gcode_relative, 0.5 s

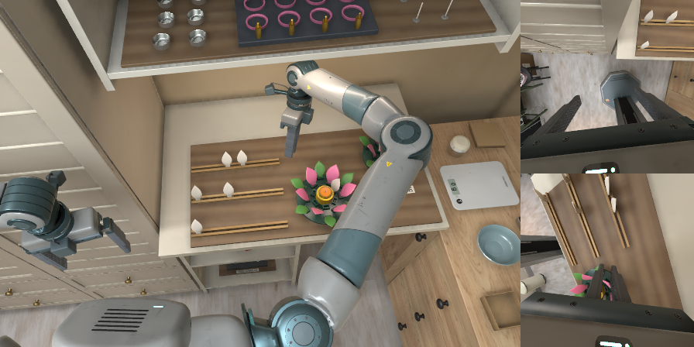R 597 -394 139, -25 18 -95, 73 -61 -31, 16. L 344 139 322, 0 0 -100, 0 -100 0, 128. Base. Camera -17 -174 1120, 50 -10 -86, -26 -97 -4

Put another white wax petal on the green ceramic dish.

T1 G91 G1 X75.1 Y104.7 Z-17.6 A2.6 B2.1 C22.4 S16.5
T2 G91 G1 X0.0 Y0.7 Z-0.1
